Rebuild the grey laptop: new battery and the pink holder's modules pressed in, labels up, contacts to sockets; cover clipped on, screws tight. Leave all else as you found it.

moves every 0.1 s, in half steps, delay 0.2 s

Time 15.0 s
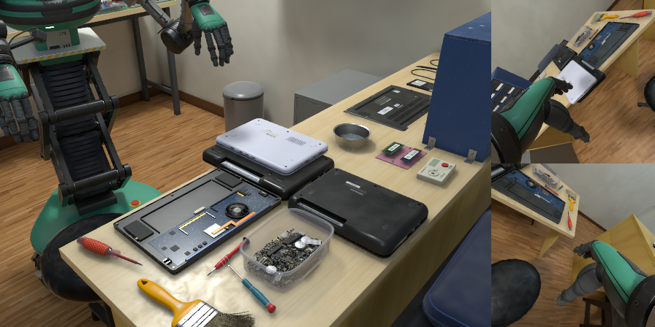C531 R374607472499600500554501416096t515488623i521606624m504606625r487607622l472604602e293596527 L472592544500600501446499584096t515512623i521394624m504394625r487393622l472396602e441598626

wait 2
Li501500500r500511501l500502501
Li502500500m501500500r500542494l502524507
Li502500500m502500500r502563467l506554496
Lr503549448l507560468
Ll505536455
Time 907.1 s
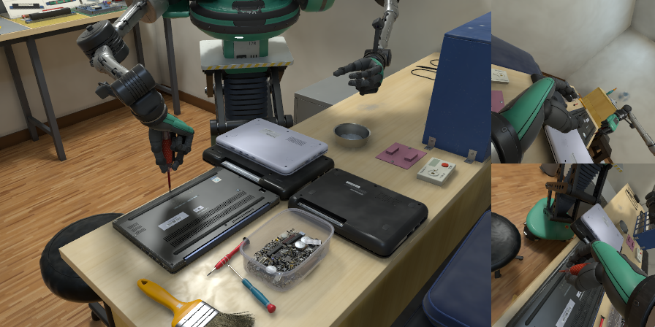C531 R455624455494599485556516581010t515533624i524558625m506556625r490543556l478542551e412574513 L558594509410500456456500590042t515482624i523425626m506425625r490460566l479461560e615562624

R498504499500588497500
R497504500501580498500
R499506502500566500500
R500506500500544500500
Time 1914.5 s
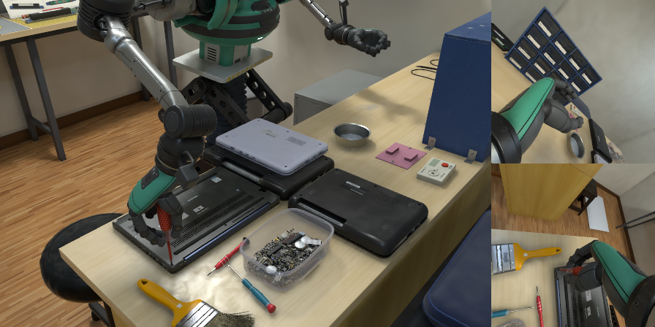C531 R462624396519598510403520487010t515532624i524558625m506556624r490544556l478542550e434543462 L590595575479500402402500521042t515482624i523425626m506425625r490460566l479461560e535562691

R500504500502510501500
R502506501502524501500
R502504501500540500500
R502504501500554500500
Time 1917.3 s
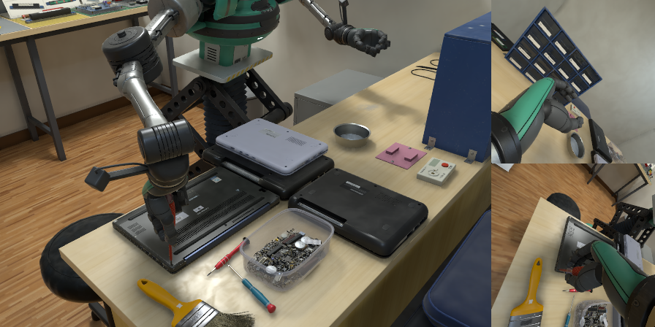C531 R463625396516598486457520588010t516532624i524558625m506556624r490544556l478542550e444565460 L590595575479500402402500521042t515482624i523425626m506425625r490460566l479461560e535562691

R503506500501560498500
R500504500503546500500
hold
hold
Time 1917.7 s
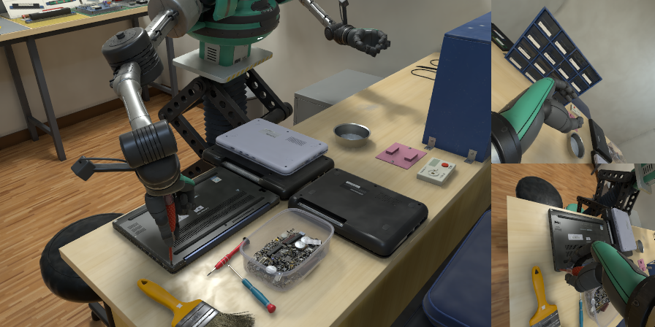C531 R464625396509598480496520598010t516532624i524558625m506556624r490544556l478542550e444565460 L590595575479500402402500521042t515482624i523425626m506425625r490460566l479461560e535562691

hold
R500492500
R500482500500494500500
R500484500498458499500
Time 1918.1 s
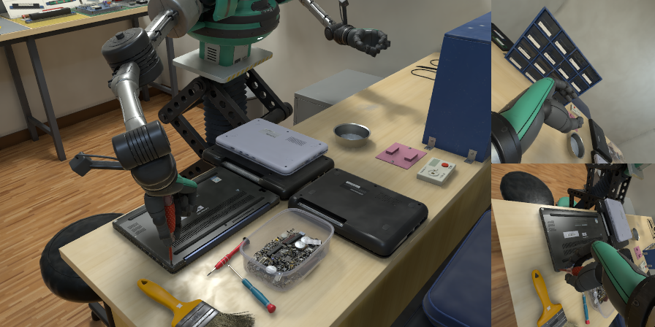C531 R464625396507598480505520598010t516532624i524558625m506556624r490544556l478542550e444565460 L590595575479500402402500521042t515482624i523425626m506425625r490460566l479461560e535562691

R496492502498418499500
R497498500500398500500
R497500500499394502500
R498500499499394502500
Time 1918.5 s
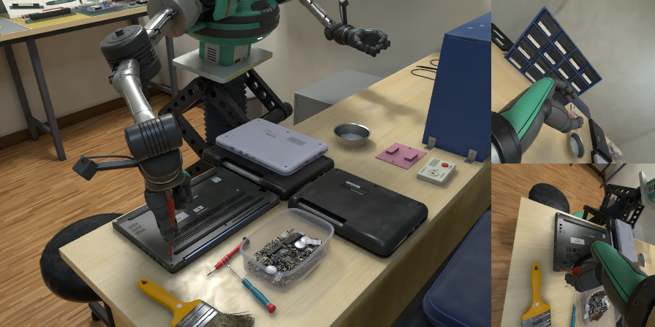C531 R464622396515598484467520592010t516532624i524558625m506556624r490544556l478542550e443564460 L590594575479500402402500521042t515482624i523425626m506425625r490460566l479461560e535562691

R496500499499394502500
R497500497500396500500
R498500499500396500500
R500498497500394500500
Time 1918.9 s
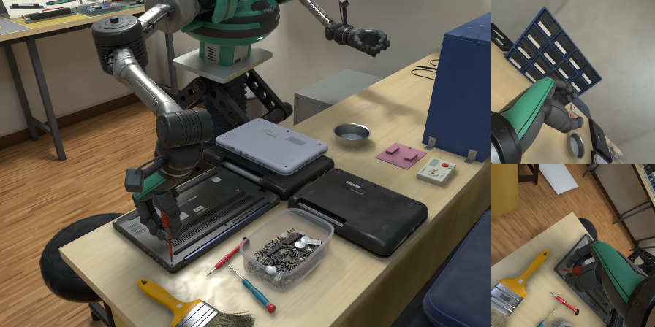C531 R463622396521598498412520543010t516532624i524558625m506556624r490544556l478542550e439559460 L590594575479500402402500521042t515482624i523425626m506425625r490460566l479461560e535562691

R500498497500394500500
R498498496500396500500
R498498496500396500500e486424520
R499498494498394499500
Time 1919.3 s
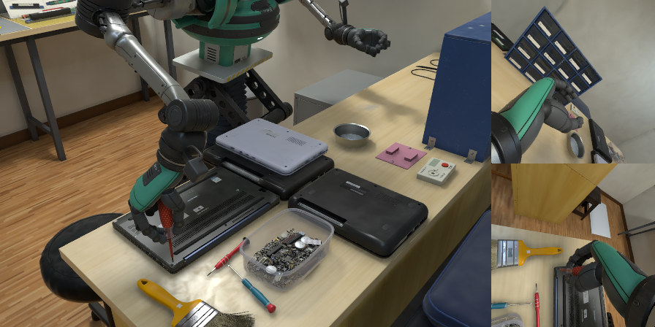C531 R463622396516598514407520469010t516532624i524558625m506556624r490544556l478542550e433541462 L590594575479500402402500521042t515482624i523425626m506425625r490460566l479461560e535562691

R501498496498394499500
R500500497498396499500
R503500497498396499500
R503498497498400499500
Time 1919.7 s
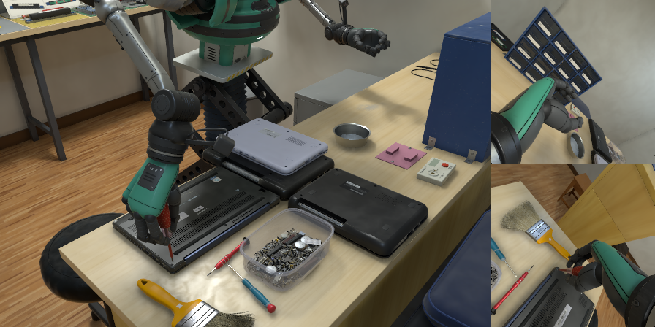C531 R462622395501598522455520413010t516532624i524558625m506556624r490544556l478542550e431527466 L590594575479500402402500521042t515482624i523425626m506425625r490460566l479461560e535562691

R503498497498406499500
R501498496498436499500
R501498496498472499500
R501500498498494499500
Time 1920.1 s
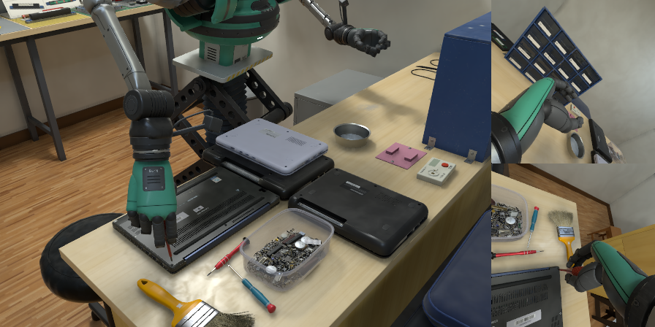C531 R462623395487597518522521405010t516532624i524558625m506556624r490544556l478542550e428523470 L590594575478500402402500522042t515482624i523425626m506425625r490460566l479461560e535562691

hold
hold
R500502500
R499506502
R499510502
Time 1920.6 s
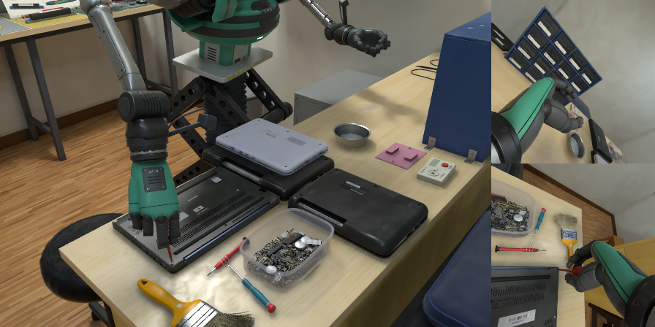C531 R462623395486598517528520406010t516532624i524558625m506556624r490544556l478542550e427523470 L590595575479500402402500521042t515482624i523425626m506425625r490460566l479461560e535562691

R500508500
hold
hold
R500502500500508500500
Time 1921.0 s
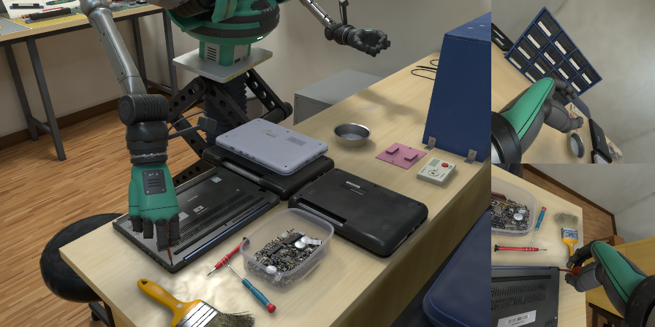C531 R462624395486598516528520406010t516532624i524558625m506556624r490544556l478542550e427524470 L590594575479500402402500521042t515482624i523425626m506425625r490460566l479461560e535562691

R500504500502522501500
R499504502502540501500
R499506502500556500500
R499506502500562500500
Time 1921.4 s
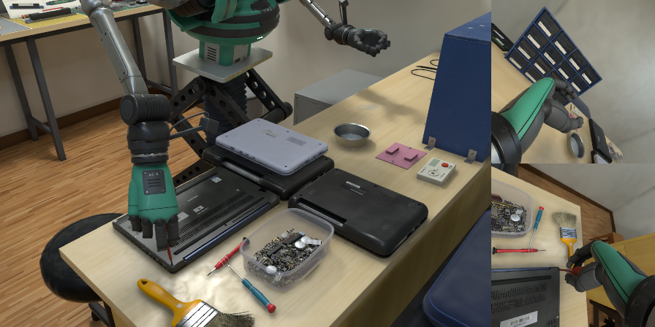C531 R462624395487598518521520404010t516532624i524558625m506556624r490544556l478542550e428524470 L590594575479500402402500521042t515482624i523425626m506425625r490460566l479461560e535562691

R500506503502560501500
R499504502502544501500
R500504500500522500500
hold
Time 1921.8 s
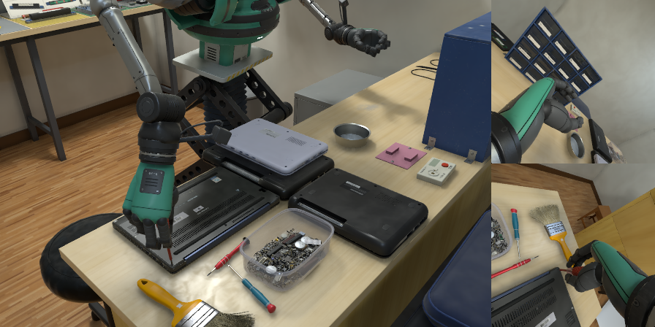C531 R462624395495598521481520404010t516532624i524558625m506556624r490544556l478542550e430524468 L590595575479500402402500521042t515482624i523425626m506425625r490460566l479461560e535562691

hold
R502506501501502498500
R500506503501516498500
R500506503502532501500
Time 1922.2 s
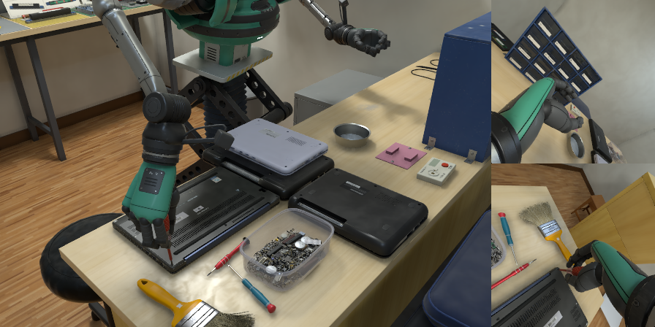C531 R462624395497598521472520406010t516532624i524558625m506556624r490544556l478542550e431524467 L590594575479500402402500521042t515482624i523425626m506425625r490460566l479461560e535562691

R499506502502548501500
R499504502502558501500
R499506502501560498500
R499506502500556500500
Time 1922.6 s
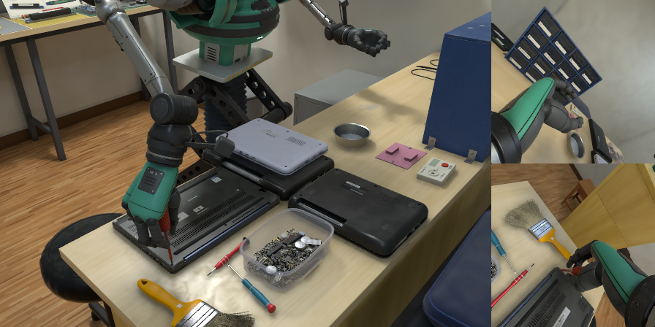C531 R462624395503598521448520417010t516532624i524558625m506556624r490544556l478542550e431526466 L590595575479500402402500521042t515482624i523425626m506425625r490460566l479461560e535562691

R500506500502536501500
R500506500
hold
hold
